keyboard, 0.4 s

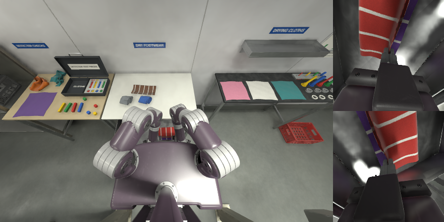R 88 1014 303, -8 93 36, 11 -35 93, 3. L -82 1015 299, 9 93 35, 12 34 -93, 4. Base. Head 0 60. Camera 1783, 0 87 50, 100 0 0

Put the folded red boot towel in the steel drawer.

R> w2 k1 z21 L> d1 w4 k1 z24
